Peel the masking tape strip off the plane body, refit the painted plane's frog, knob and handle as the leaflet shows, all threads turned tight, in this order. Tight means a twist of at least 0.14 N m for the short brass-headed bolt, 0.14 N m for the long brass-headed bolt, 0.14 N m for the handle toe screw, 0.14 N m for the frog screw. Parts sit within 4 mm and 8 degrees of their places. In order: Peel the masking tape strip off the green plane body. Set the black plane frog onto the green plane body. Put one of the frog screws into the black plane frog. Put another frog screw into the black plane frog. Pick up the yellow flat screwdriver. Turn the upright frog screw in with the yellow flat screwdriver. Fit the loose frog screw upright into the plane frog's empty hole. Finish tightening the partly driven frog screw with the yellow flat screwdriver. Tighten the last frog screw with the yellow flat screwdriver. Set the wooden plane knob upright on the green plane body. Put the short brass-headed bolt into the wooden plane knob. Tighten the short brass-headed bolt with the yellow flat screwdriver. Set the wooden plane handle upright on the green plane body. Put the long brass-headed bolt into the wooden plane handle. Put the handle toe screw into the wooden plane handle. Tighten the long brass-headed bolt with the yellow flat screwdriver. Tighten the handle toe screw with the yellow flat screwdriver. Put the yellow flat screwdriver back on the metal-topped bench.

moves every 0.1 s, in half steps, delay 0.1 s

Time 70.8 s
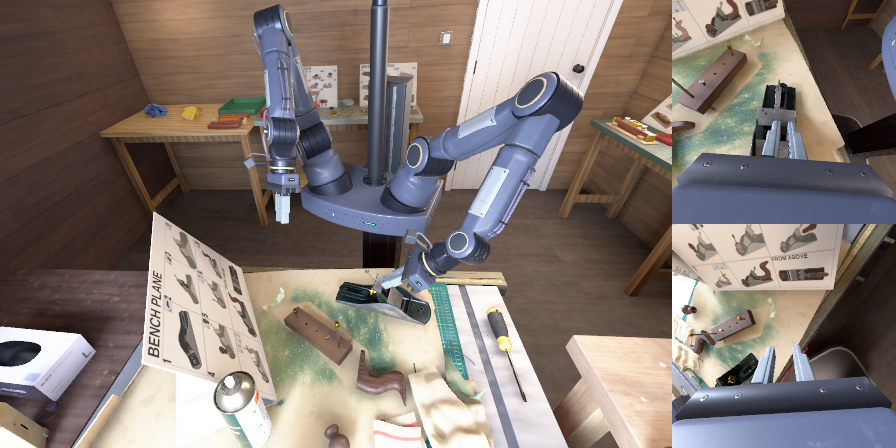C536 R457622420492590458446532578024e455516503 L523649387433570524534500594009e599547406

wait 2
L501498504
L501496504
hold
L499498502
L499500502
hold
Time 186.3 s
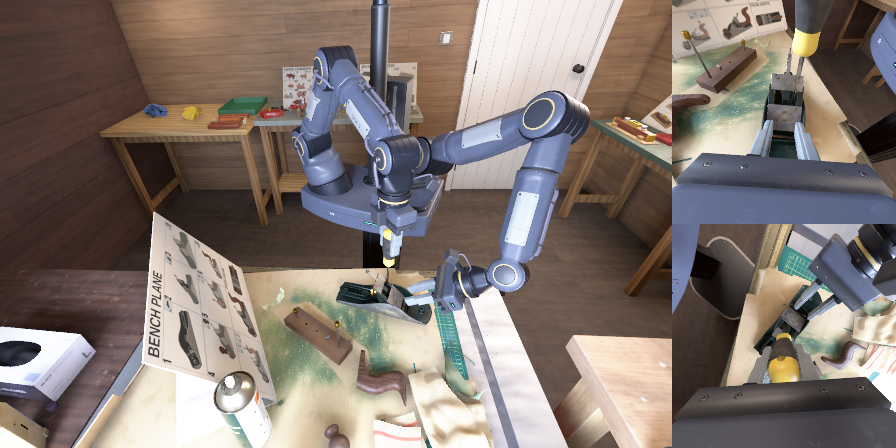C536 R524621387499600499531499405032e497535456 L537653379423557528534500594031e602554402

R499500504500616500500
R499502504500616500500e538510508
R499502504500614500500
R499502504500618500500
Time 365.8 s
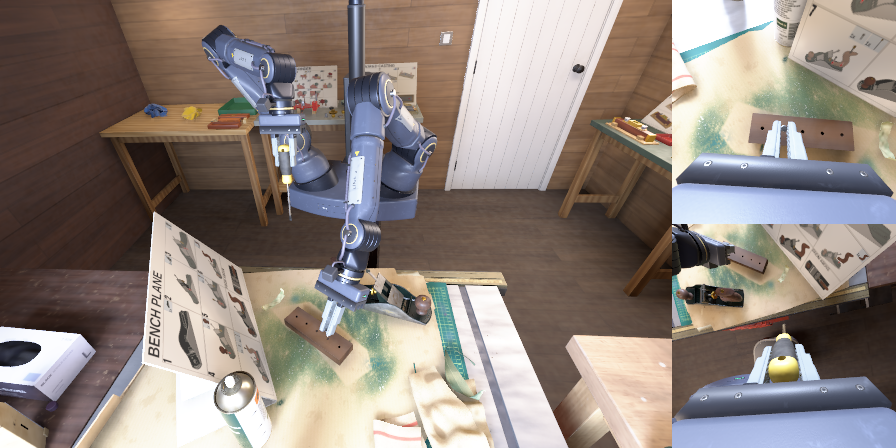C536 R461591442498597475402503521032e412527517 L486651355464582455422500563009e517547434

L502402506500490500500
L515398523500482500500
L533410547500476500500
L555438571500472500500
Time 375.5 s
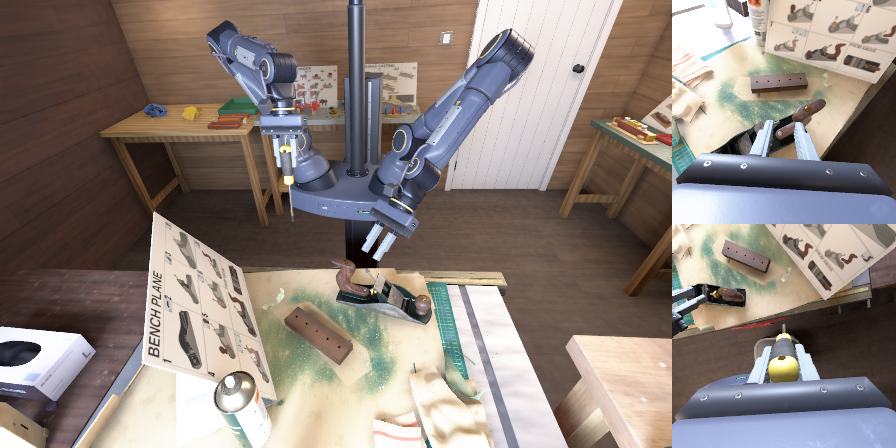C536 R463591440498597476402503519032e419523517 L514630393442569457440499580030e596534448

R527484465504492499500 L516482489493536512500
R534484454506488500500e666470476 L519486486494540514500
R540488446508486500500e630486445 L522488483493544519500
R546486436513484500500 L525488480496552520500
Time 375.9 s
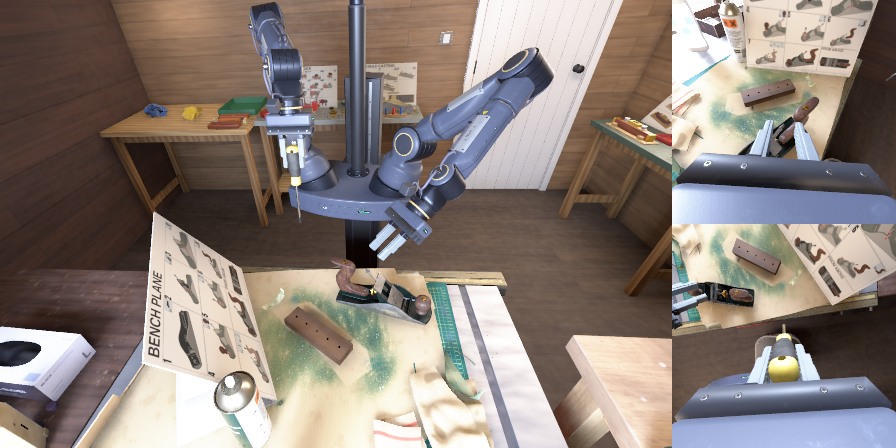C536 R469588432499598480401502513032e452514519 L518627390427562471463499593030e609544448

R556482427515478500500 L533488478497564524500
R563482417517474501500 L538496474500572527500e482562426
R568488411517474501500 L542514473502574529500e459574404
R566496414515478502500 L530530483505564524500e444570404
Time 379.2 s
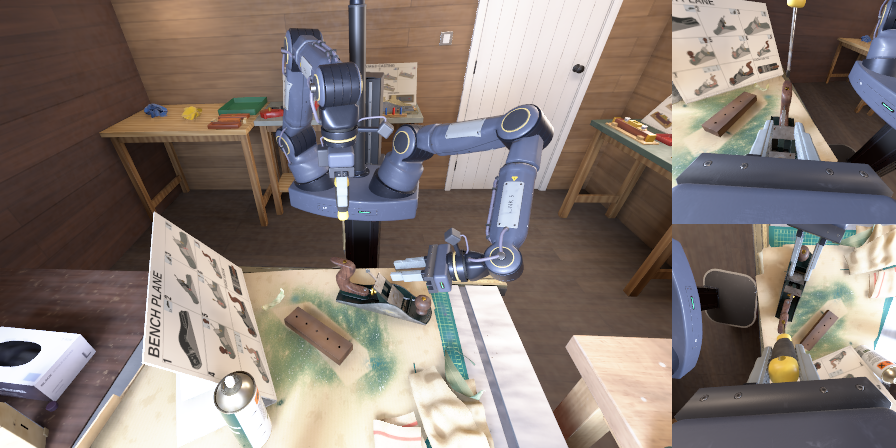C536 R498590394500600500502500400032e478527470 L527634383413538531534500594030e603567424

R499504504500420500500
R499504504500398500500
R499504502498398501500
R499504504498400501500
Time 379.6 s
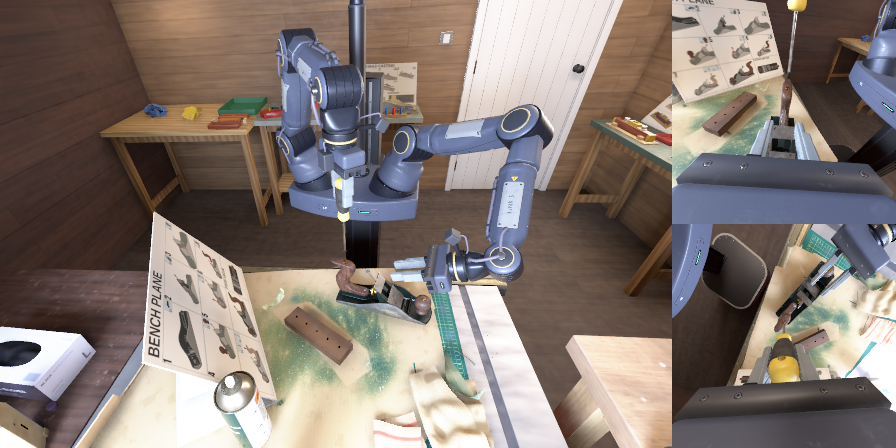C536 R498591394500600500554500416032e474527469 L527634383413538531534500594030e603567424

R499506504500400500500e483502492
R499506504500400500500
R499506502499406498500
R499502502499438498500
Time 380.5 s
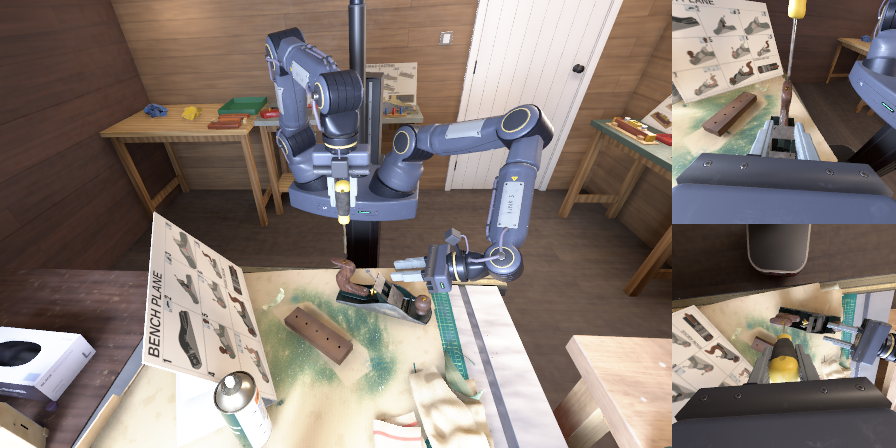C536 R499593394500600500599500490032e468527467 L527634383413538531534500594030e603567424

R493512506
R493510506
hold
hold
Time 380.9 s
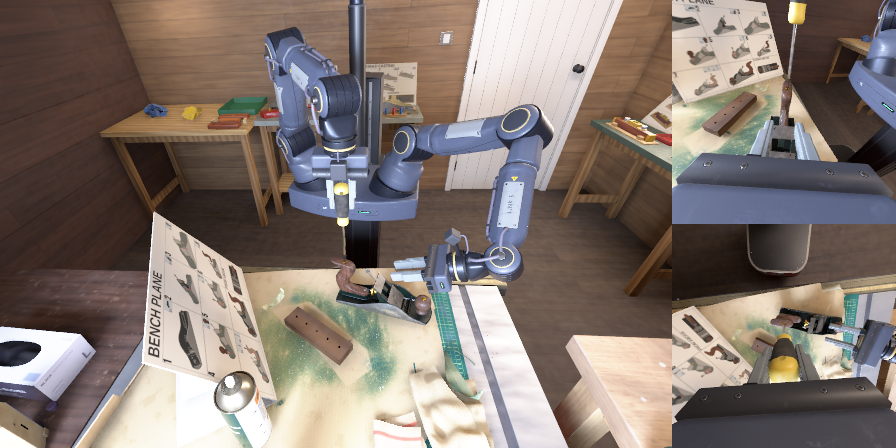C536 R498595395500600500599500490032e467526467 L527634383413538531534500594030e603567424

R499498502
hold
R499502502
R499504502
R499504502
R497504503
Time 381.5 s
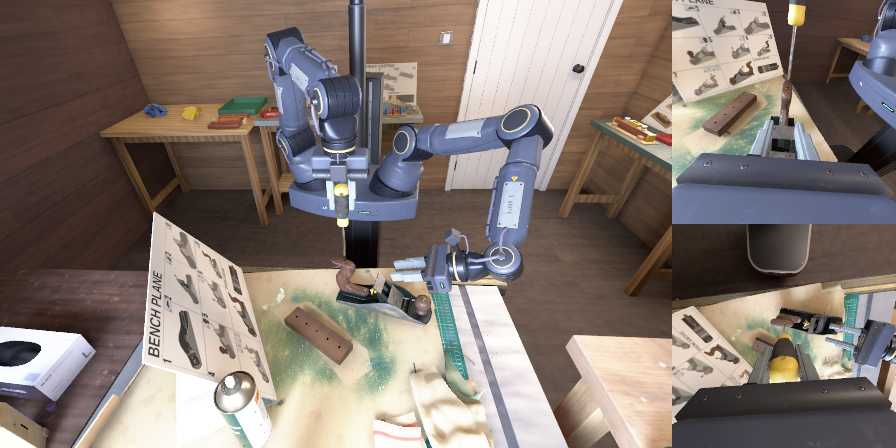C536 R498596395500600500599500490032e467527467 L527634383413538531534500594030e603567424

R497506503
R499504502
R499498502
hold
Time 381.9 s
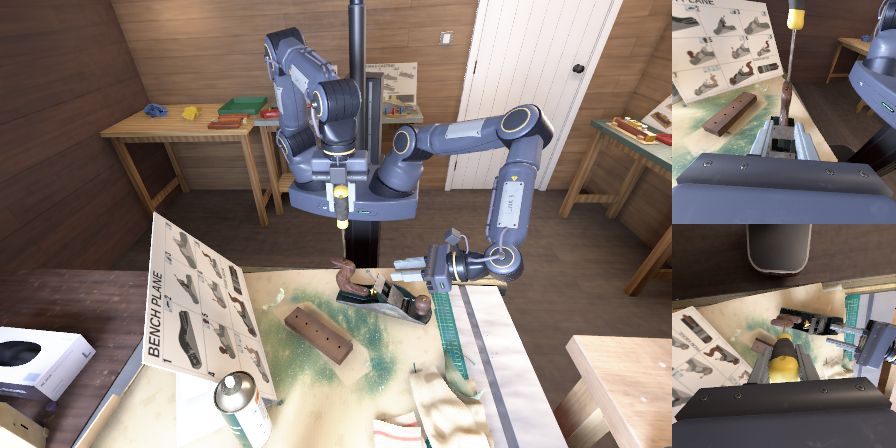C536 R498597395500600500599500490032e467527467 L527634383413538531534500594030e603567424

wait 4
R501500502
R501500502500508500500
R501500502500546500500
R499502502500588500500
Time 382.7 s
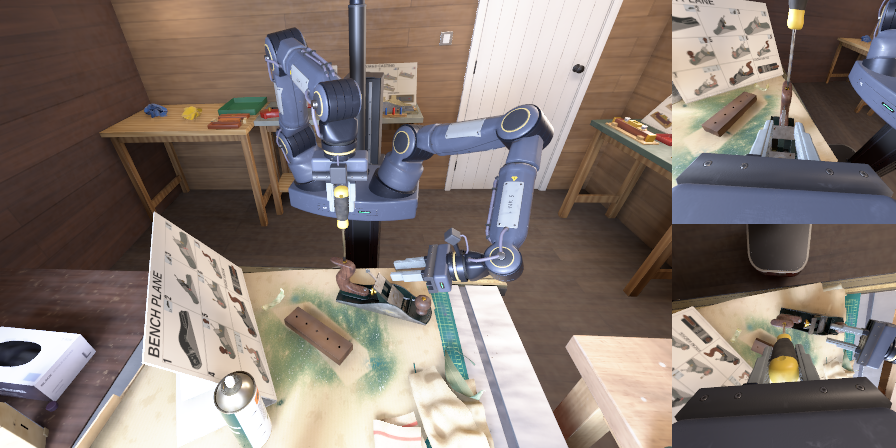C536 R498597395500600500599500488032e467527467 L527634383413538531534500594030e603567424

R499502502500612500500
R499502502500616500500e531500507
R497502503500618500500
R497502503498616501500
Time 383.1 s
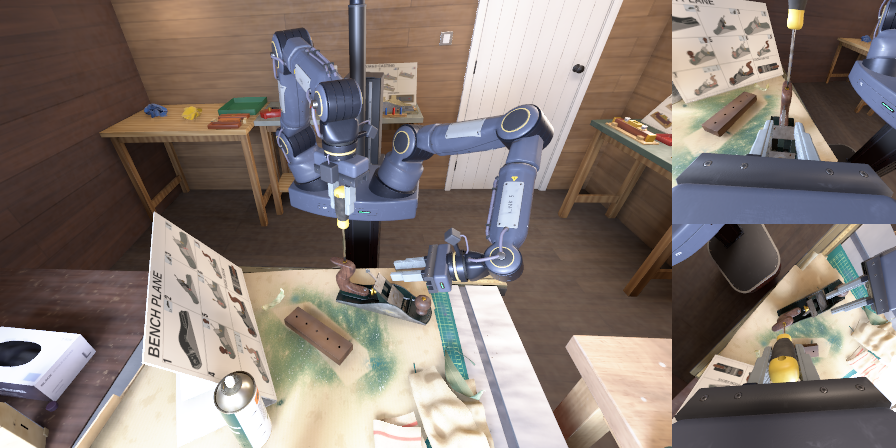C536 R498597395500600500567500426032e472526468 L527634383413538531534500594030e603567424

R497502503500618500500
R496502501500618500500e535506504
R496502501500618500500
R497502503501620502500
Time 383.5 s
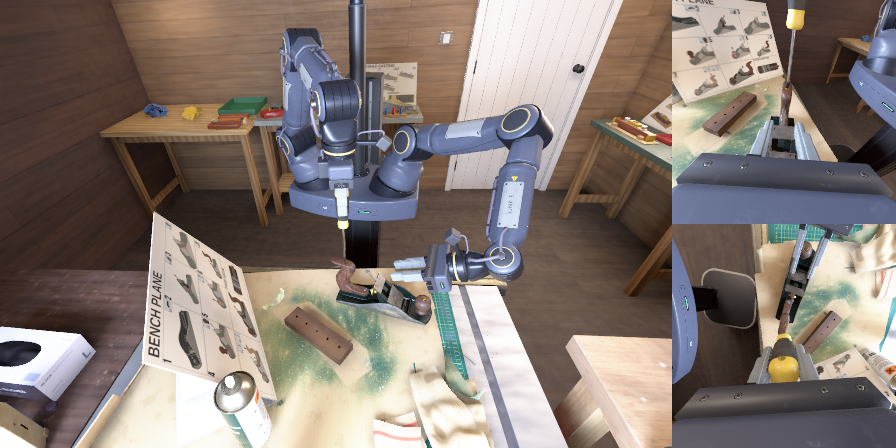C536 R498597394500600500492500400032e478527470 L527634383413538531534500594030e603567424

R497502503501618502500
R495502504501618502500e537510506
R495502506501618502500
R495502506501616502500
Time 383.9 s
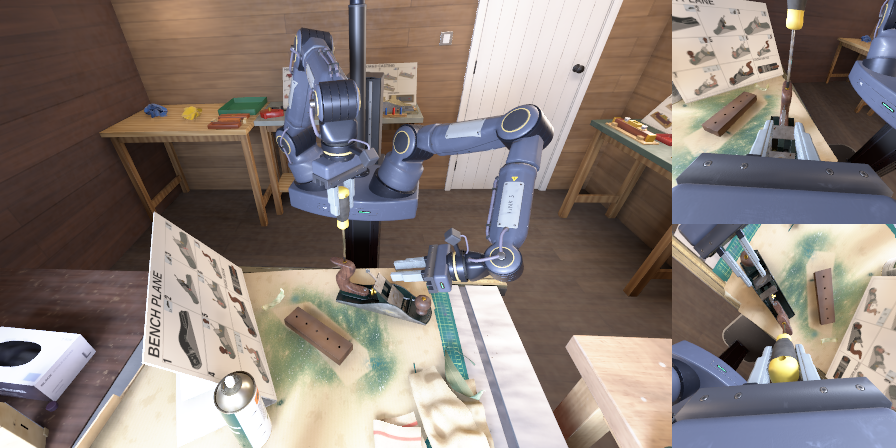C536 R498597394501600500420501440032e484528471 L527634383413538531534500594030e603567424

R495502506501618502500
R495502506501618502500e540516501
R497502505501618502500
R497502505502616501500
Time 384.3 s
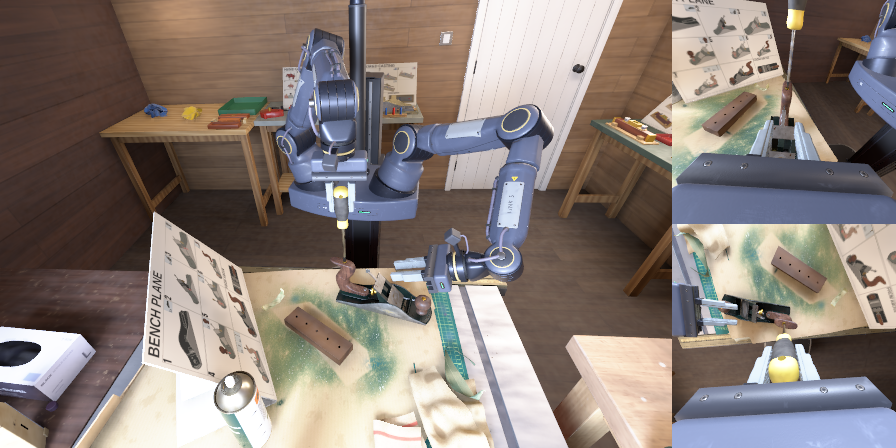C536 R497597395501600500402501519032e491529473 L527634383413538531534500594030e603567424

R497502505502616501500e537522497
R497502505502618501500
R500502506501618502500
R500502506500618500500
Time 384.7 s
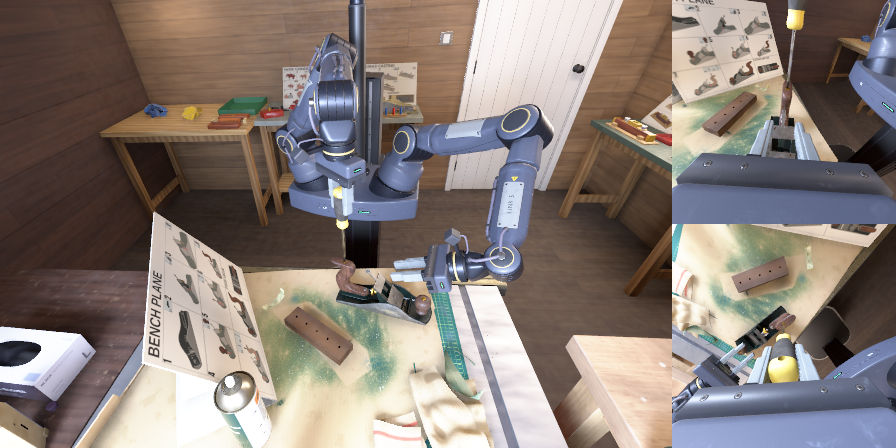C536 R498597395500600500448500585032e498533474 L527634383413538531534500594030e603567424

R499502504502618499500e534526494
R499502502502618499500
R499500502500616500500
R499500502500610500500e527526494
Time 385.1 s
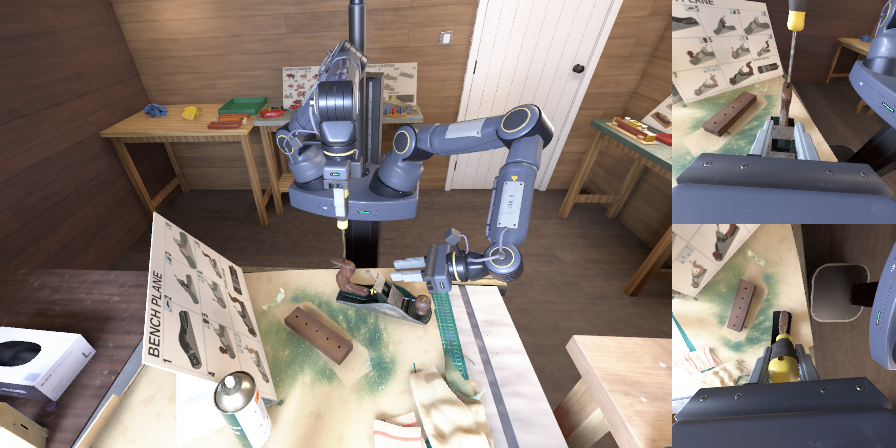C536 R498597395500600500527500596032e504537473 L527634383413538531534500594030e603567424

R499500502500570500500
R499500502500528500500
hold
hold
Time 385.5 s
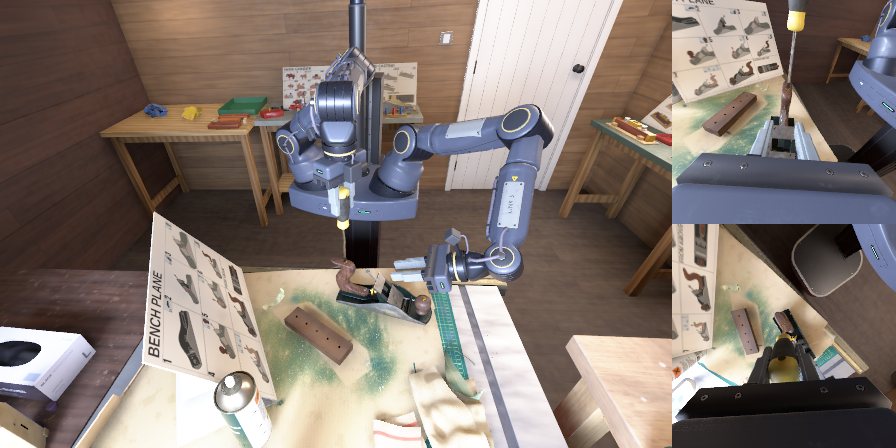C536 R498597395500600500572500569032e508541473 L527634383413538531534500594030e603567424

R499496502
R499494502500492500500
R497494505500454500500
R497496505500412500500
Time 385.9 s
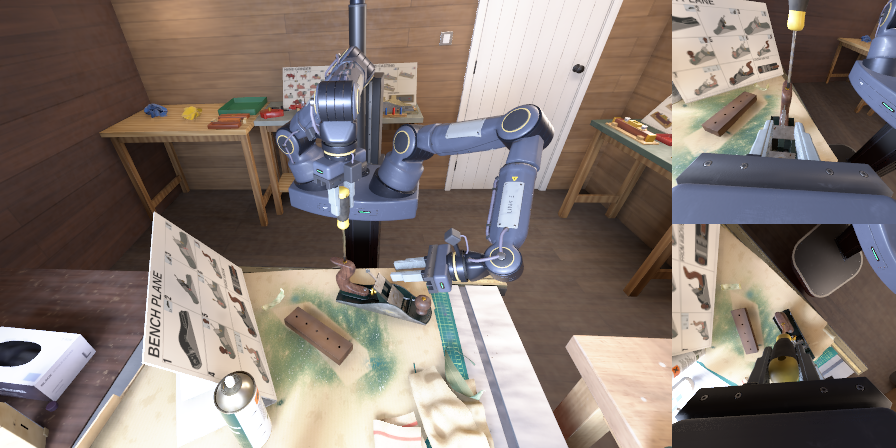C536 R498597395500600500568500573032e508540473 L527634383413538531534500594030e603567424

R497498503500388500500e475482501
R496496501500386500500
R497498503500384500500
R497498503499384498500
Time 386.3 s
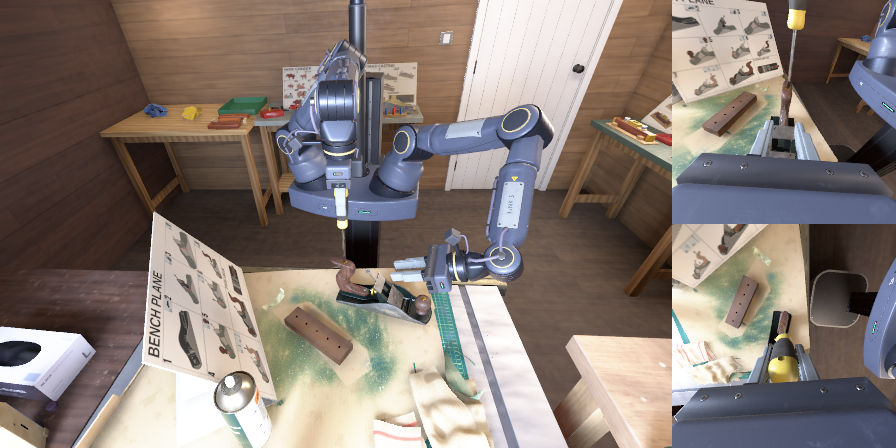C536 R498597395500600501498499600032e503536473 L527634383413538531534500594030e603567424

R499498502499382498500e470484498
R499498502500384500500
R499498502500384500500
R497496503500382500500
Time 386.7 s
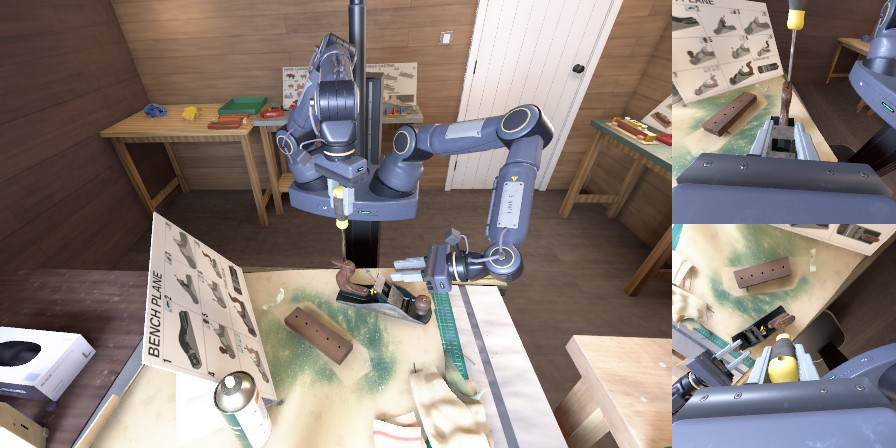C536 R498597395500600501425499566032e497532473 L527634383413538531534500594030e603567424

R496498501499384498500e469488495
R499498502500382500500
R499498502500384500500
R499498502500384500500
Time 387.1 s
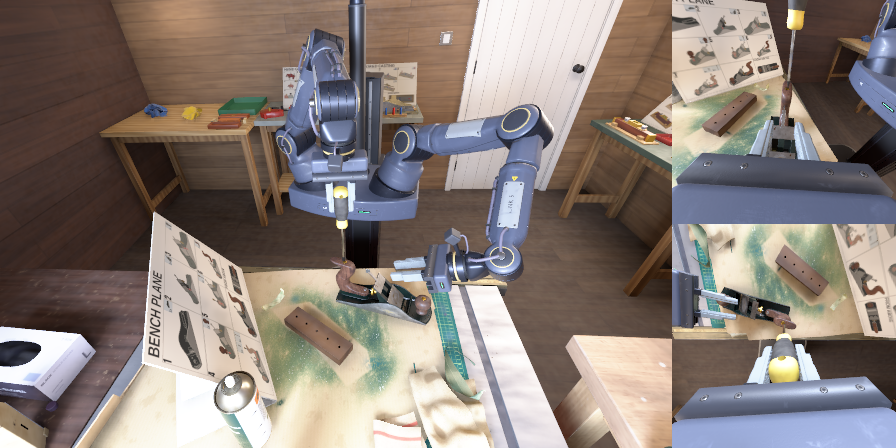C536 R497597395500600501401500488032e490529472 L527634383413538531534500594030e603567424

R498498501499384498500e471494492
R499498502499384498500
R501498502500382500500
R499498502498384501500
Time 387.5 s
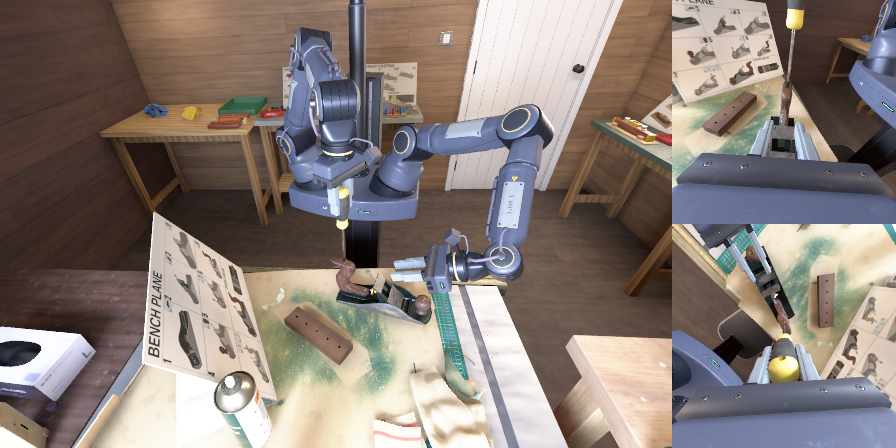C536 R497597395500600500442500419032e483527471 L527634383413538531534500594030e603567424

R499498502498384501500e472498491
R499498504500384500500
R501498504500384500500
R501498502499384498500
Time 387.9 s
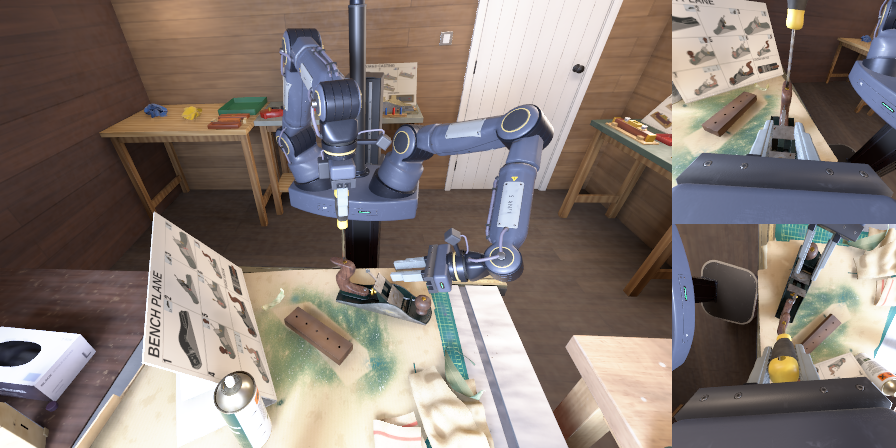C536 R498597395499600500521500402032e477527470 L527634383413538531534500594030e603567424

R499498502499384498500e476502490
R499498504500384500500
R500498506500382500500
R499498504500392500500
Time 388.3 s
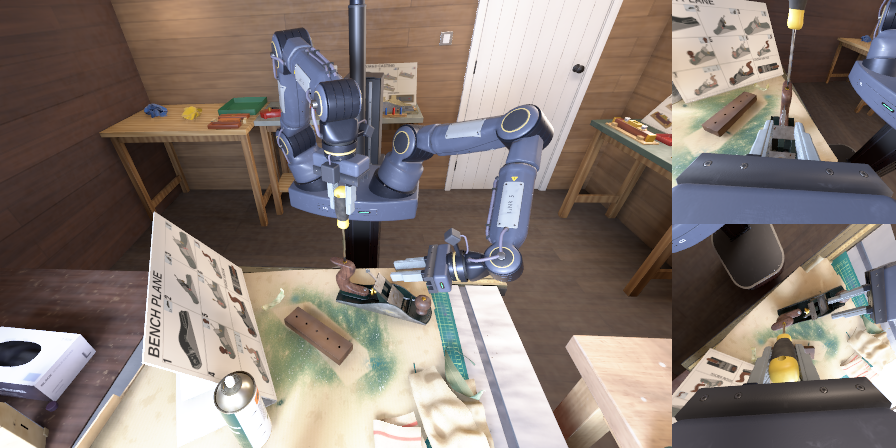C536 R498597395500600500586500449032e471527468 L527634383413538531534500594030e603567424

R497502503500428500500
R499506502
R499504502499496498500
hold
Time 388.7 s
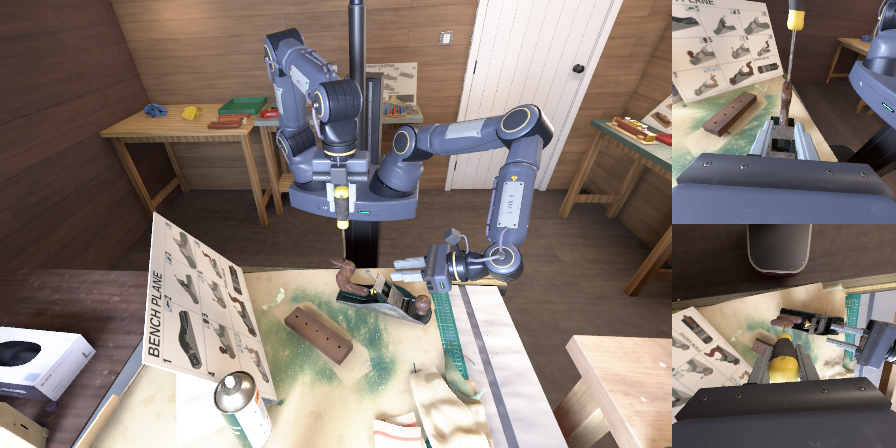C536 R498597395500600500599500489032e467527466 L527634383413538531534500594030e603567424

hold
hold
R499504502500546500500
R499504502500594500500e527498507
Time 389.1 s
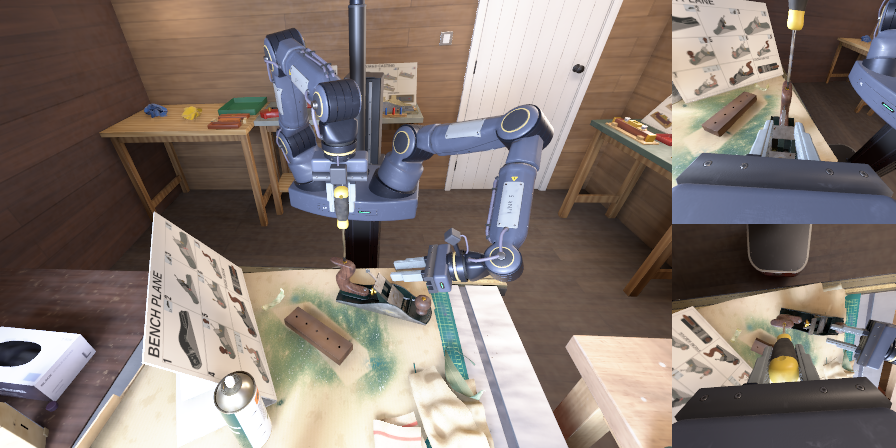C536 R498597395500600500599500488032e467527466 L527634383413538531534500594030e603567424

R499504502500618500500
R499504502500618500500
R498504501500620500500
R496504501500620500500e536504508
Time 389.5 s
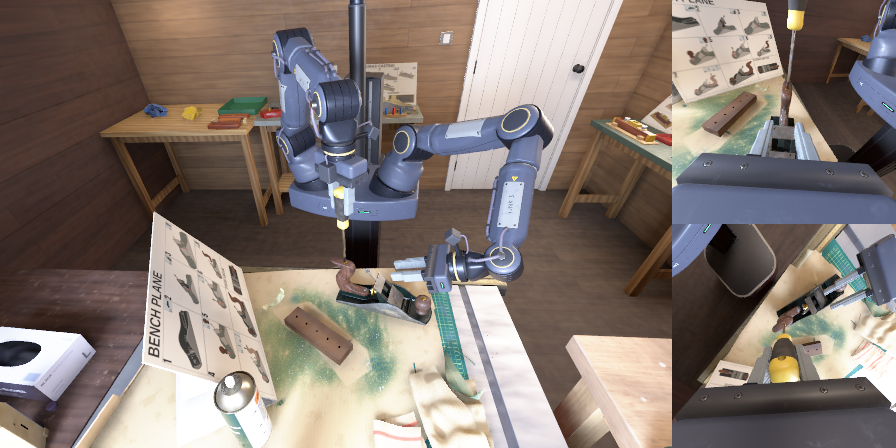C536 R498597395500600500561500420032e472526468 L527634383413538531534500594030e603567424

R497504503499622502500
R497504503499618502500
R497506503501620502500
R494506502501622502500
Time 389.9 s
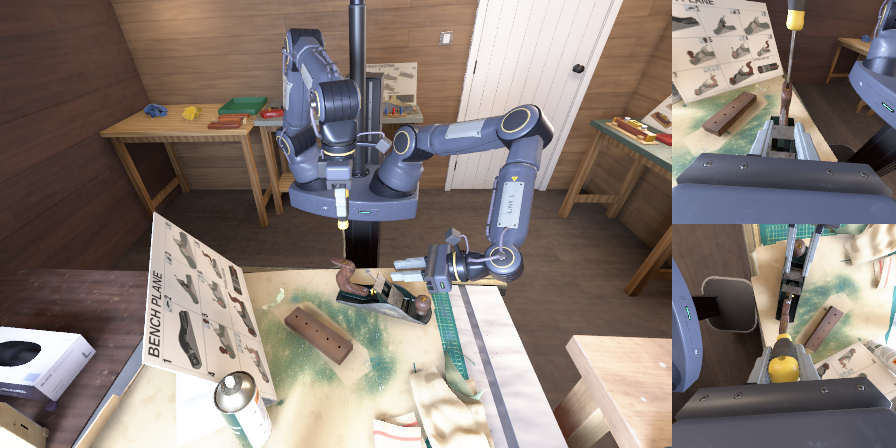C536 R498597395501600500482500402032e478527470 L527634383413538531534500594030e603567424

R497506503501622502500e541508505
R495506504501618502500
R495506506501618502500
R495506506501620502500e540514503
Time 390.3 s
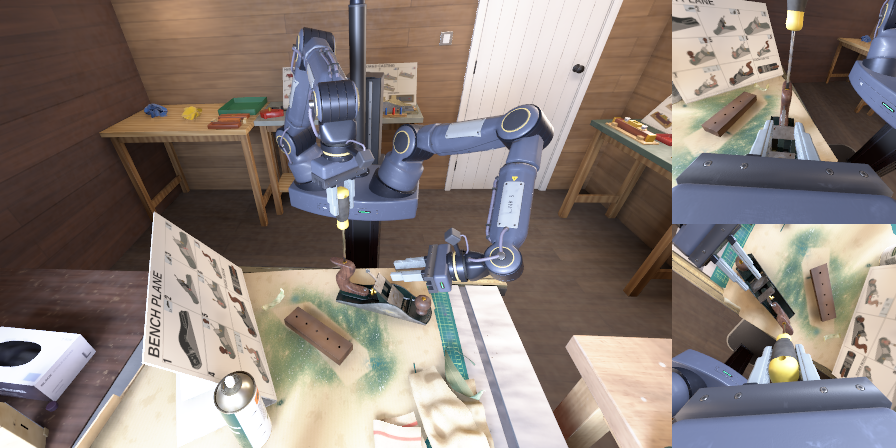C536 R498597395501600500415501448032e484528471 L527634383413538531534500594030e603567424

R497506505501620502500
R497506505503620503500
R497506505502618501500
R497506505502620501500e541522498
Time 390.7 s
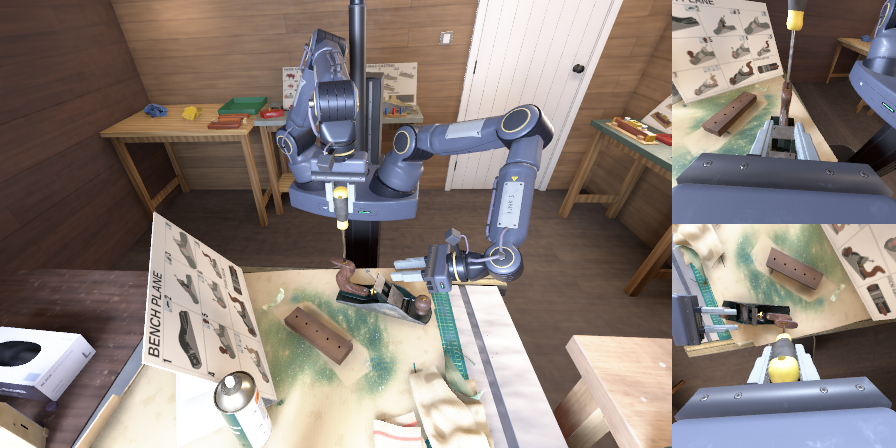C536 R498597395501600500404501527032e491530473 L527634383413538531534500594030e603567424

R497506505502622501500
R500506506502618501500
R500506506502620501500
R500506506502618501500e538528495
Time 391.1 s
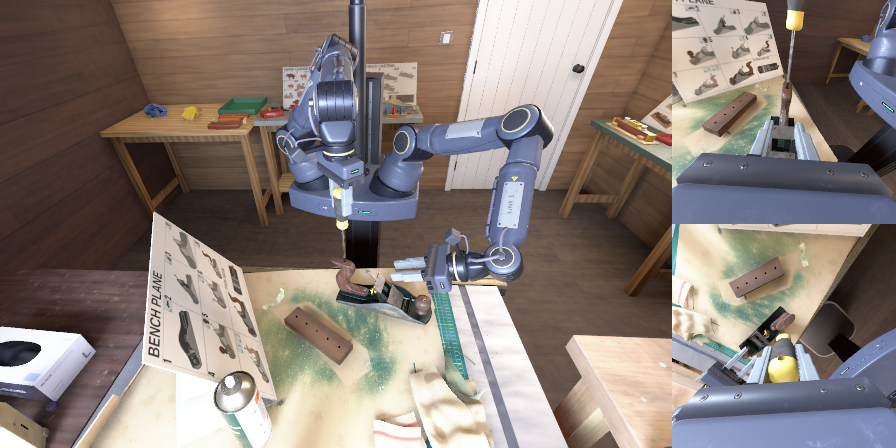C536 R497597395501600499456501590032e498533474 L527634383413538531534500594030e603567424

R499506504502620499500
R499506504502620499500
R499506504502620499500e533530492
R501506504502612499500
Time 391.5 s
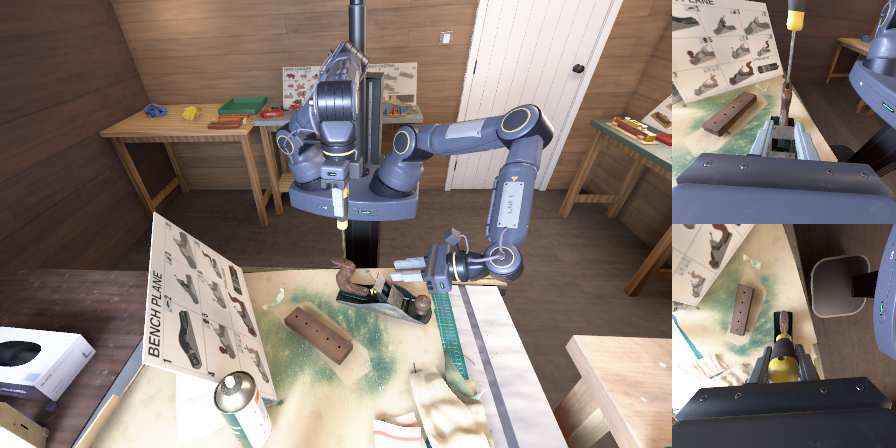C536 R497597395500600499537500593032e504537474 L527634383413538531534500594030e603567424

R501506504502574499500
hold
hold
hold
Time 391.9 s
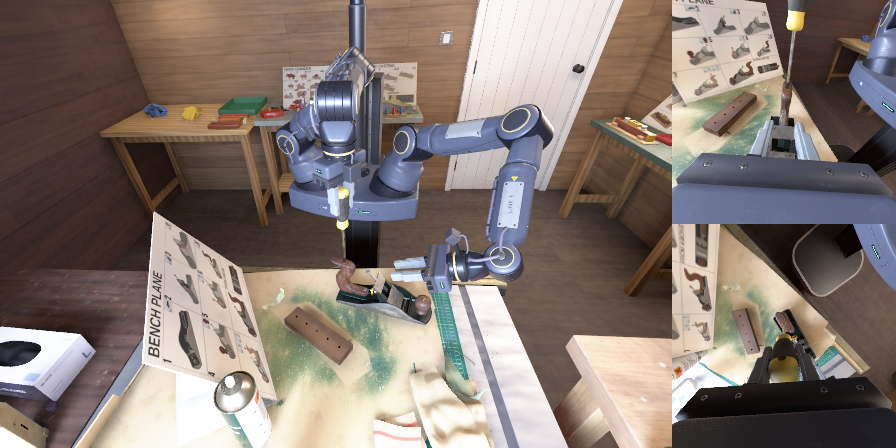C536 R498597395500600500572500570032e508541473 L527634383413538531534500594030e603567424

R501500504
R501496504500494500500
R499494504500456500500
R499494504500414500500
R497496505500388500500e477480499
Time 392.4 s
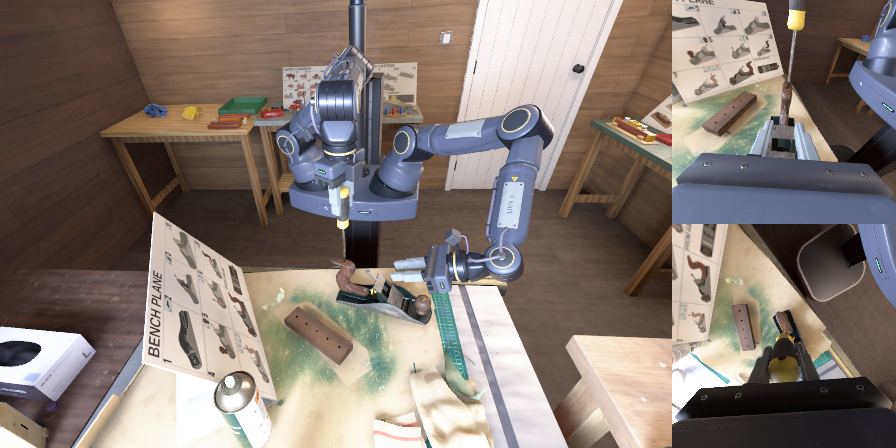C536 R498597395500600500556500583032e507540473 L527634383413538531534500594030e603567424

R497498503500384500500
R497498503500382500500
R497498503499386498500e470482498
R497498503499382498500
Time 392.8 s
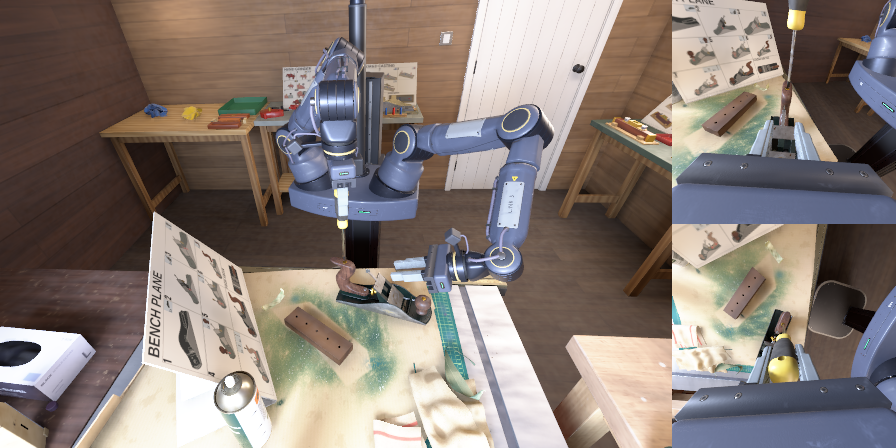C536 R498597395500600500477500597032e501535474 L527634383413538531534500594030e603567424

R497498503500384500500
R498496501500384500500
R499498502500386500500e471490494
R499498502500386500500
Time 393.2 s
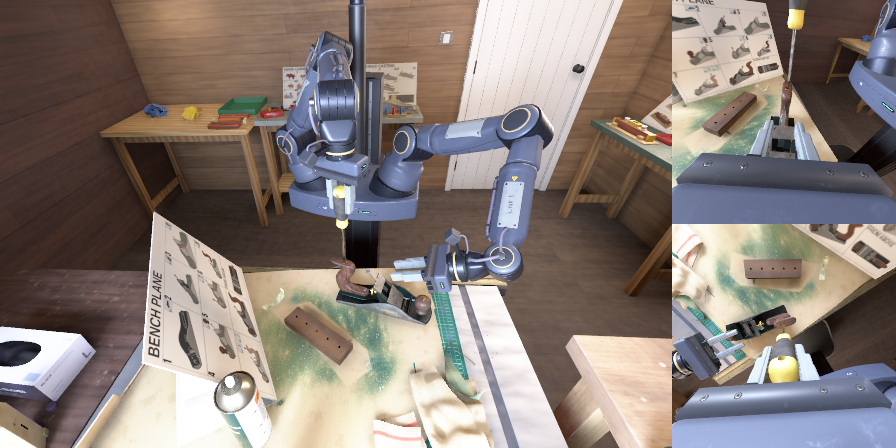C536 R497597395500600501412500548032e494531473 L527634383413538531534500594030e603567424

R499498502500384500500
R498498501500382500500
R498498501500382500500e471492494
R499498502499384498500
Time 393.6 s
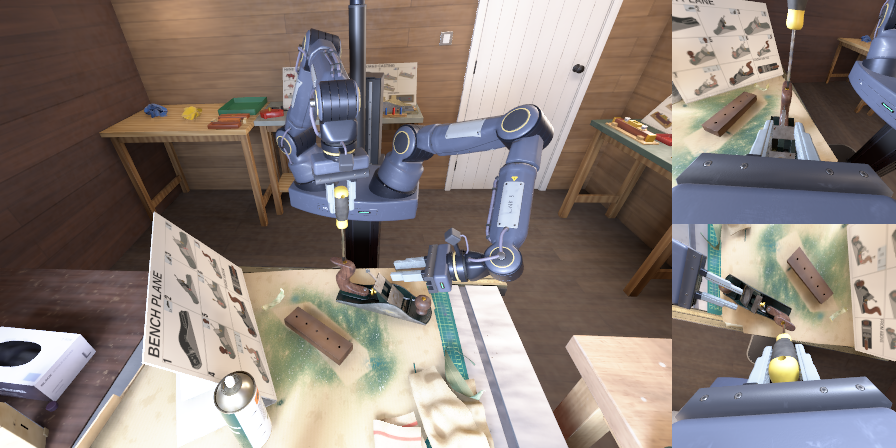C536 R497597395499600501405500468032e487529472 L527634383413538531534500594030e603567424

R499498502499386498500
R499500502500384500500e471496492
R499498502498384501500
R501498504500384500500
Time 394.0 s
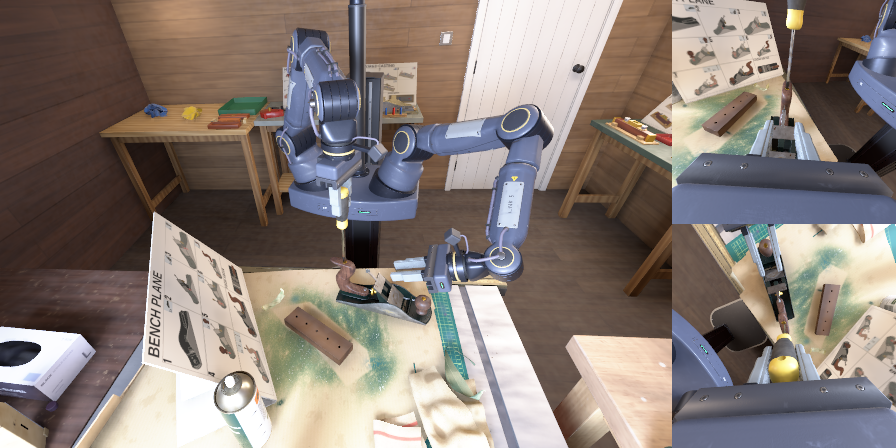C536 R497597394500600500460500408032e481527471 L527634383413538531534500594030e603567424

R499498504500384500500e474500491
R499498502500382500500
R501498502500382500500
R499498502499384498500
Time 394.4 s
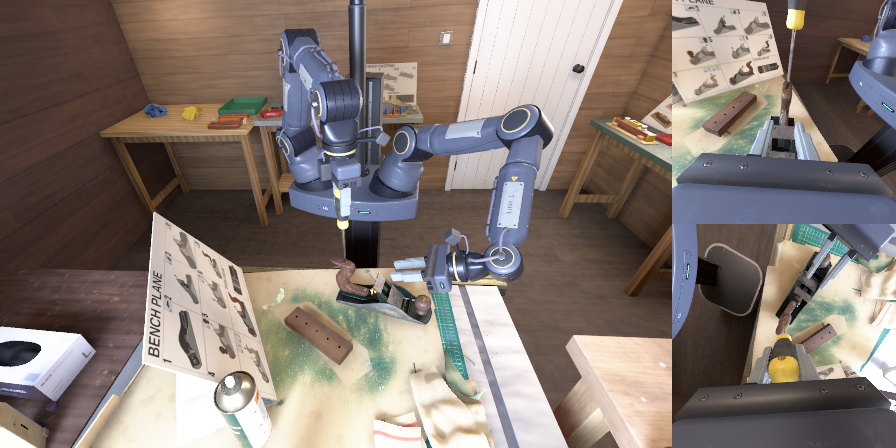C536 R498597394499600500541500409032e475527469 L527634383413538531534500594030e603567424

R499498504499386498500e474500491
R499498504499382498500
R501498504500388500500
R497502505500430500500
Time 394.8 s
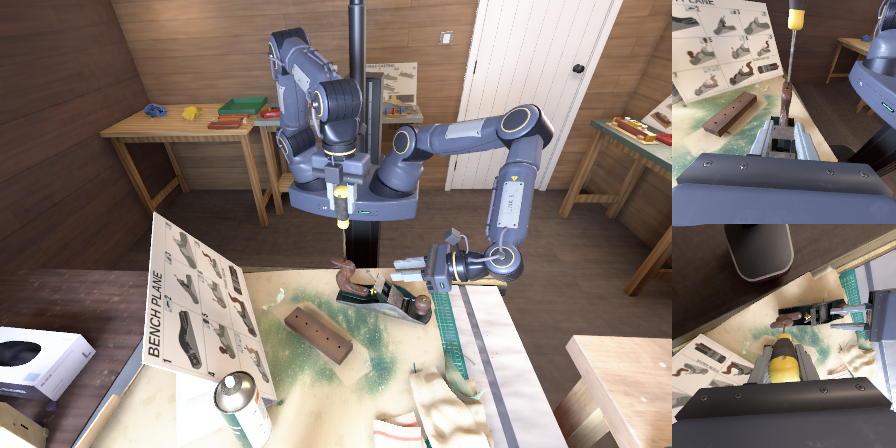C536 R498597395500600500595500469032e469527467 L527634383413538531534500594030e603567424

R497504505500482500500
R499504504500542500500
R501502502500588500500e526500505
R499502502500612500500
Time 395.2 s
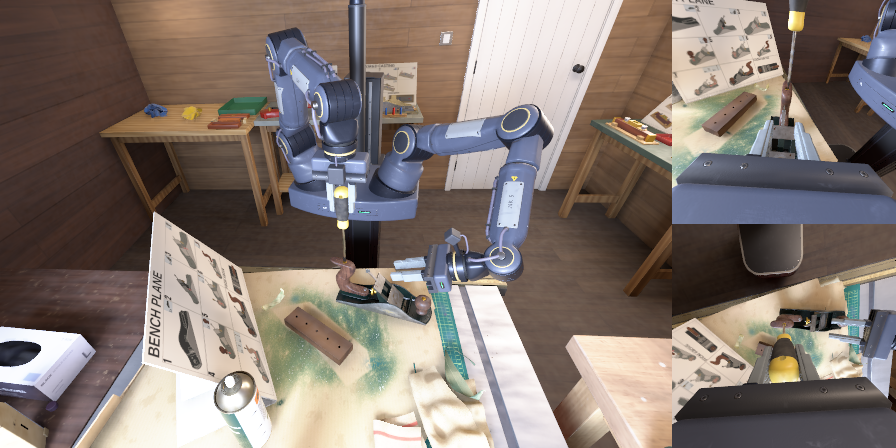C536 R498597395500600500595500469032e468527467 L527634383413538531534500594030e603567424

R498502501500618500500
R496502501500618500500
R496502501500620500500e535504506
R497502503498620501500
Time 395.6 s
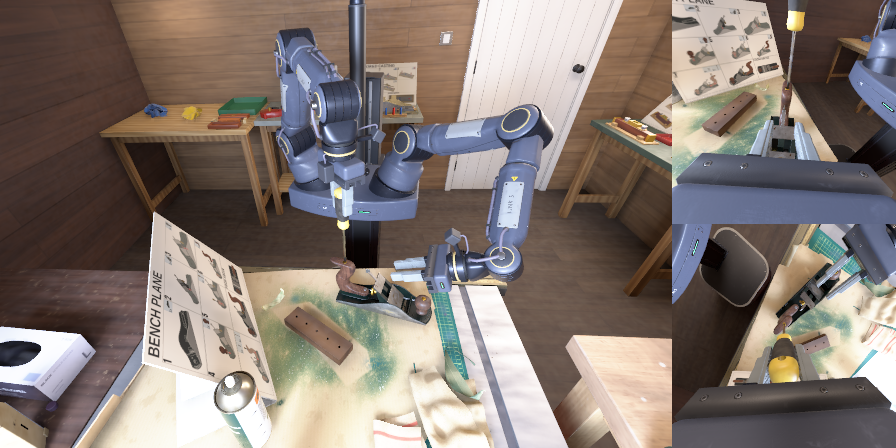C536 R498597395501600500542500409032e473526468 L527634383413538531534500594030e603567424

R497502503501618502500
R497502503501618502500
R497504503501620502500e538508503
R497504503501618502500
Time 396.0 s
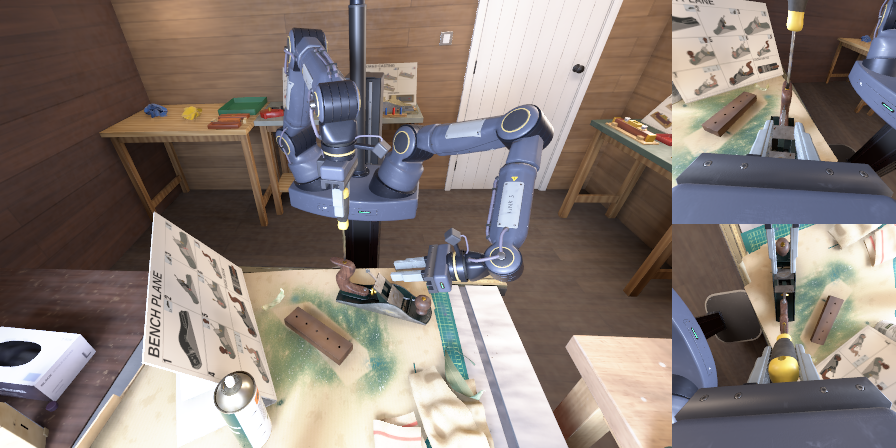C536 R498597395501600500461500408032e479527470 L527634383413538531534500594030e603567424

R495504504501618502500
R495504506502618501500e538514503
R495504506502618501500
R497504505502620501500
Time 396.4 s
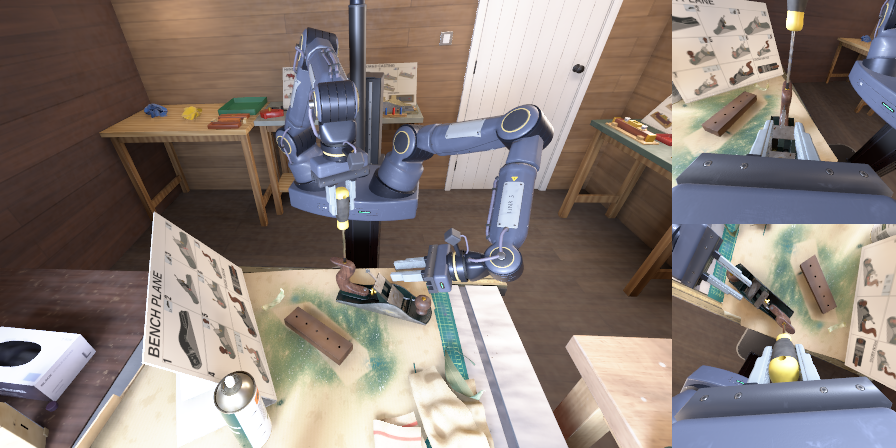C536 R497597395501600499406501467032e486528472 L527634383413538531534500594030e603567424

R498504507502620501500
R498504507502618501500e542518500
R498504507502618501500
R500504506502618501500
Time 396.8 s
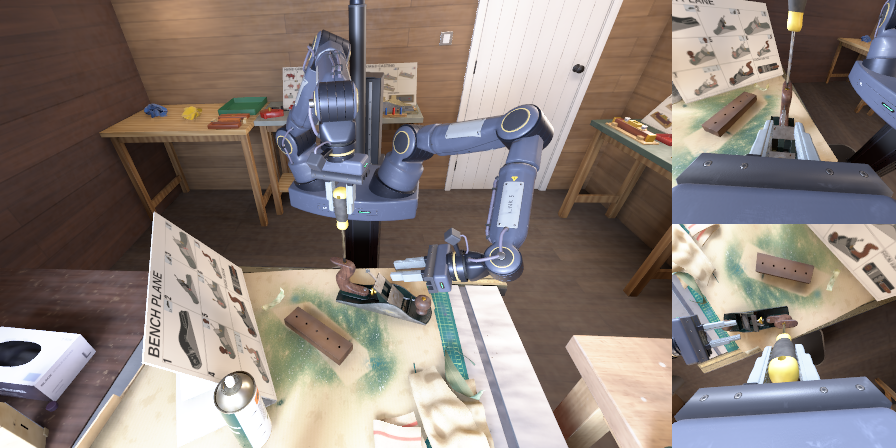C536 R497597395501600499412501547032e493530474 L527634383413538531534500594030e603567424

R500504506502620499500
R500504506502620499500e536526496
R500504506504620499500
R502504506504618499500
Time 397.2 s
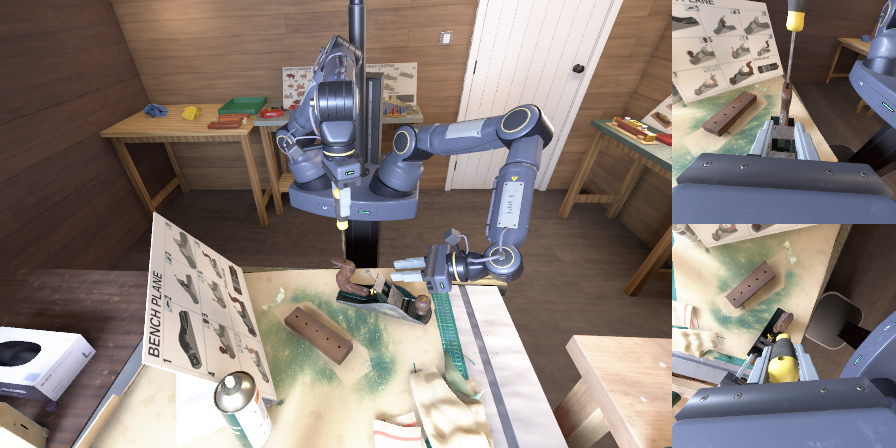C536 R497597395500600499476501597032e500534474 L527634383413538531534500594030e603567424

R502504506502618499500e533528492
R502504506502618499500
R501504504501612498500
R501504504501572498500
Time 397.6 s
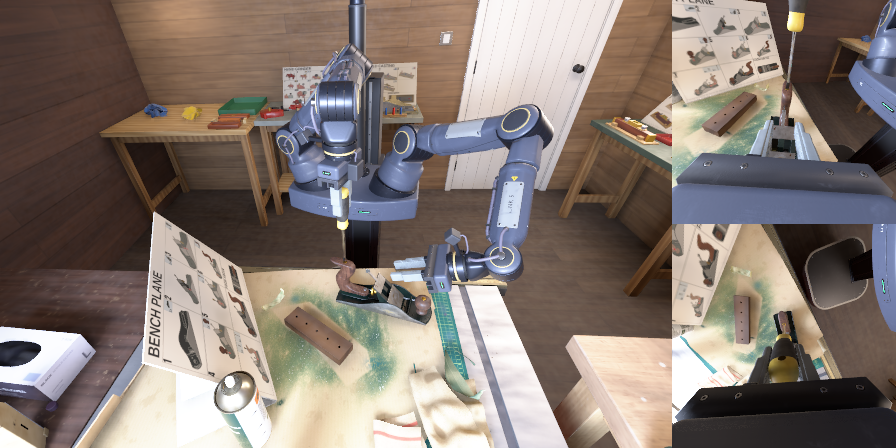C536 R498597395500600499555501583032e506539474 L527634383413538531534500594030e603567424

hold
hold
hold
R499500502
R499496502501494498500
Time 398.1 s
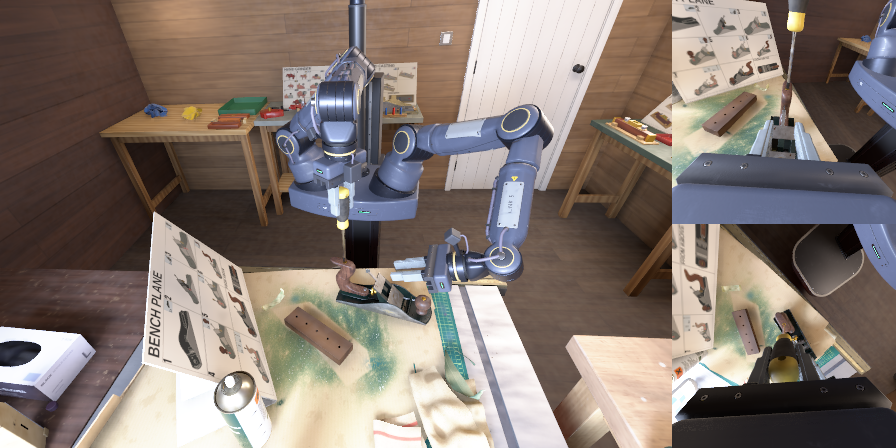C536 R498597395500600499572501569032e508540473 L527634383413538531534500594030e603567424

R499496502502454499500e493496496
R499496504500412500500
R499496504498388501500
R497496503499384498500e471480502
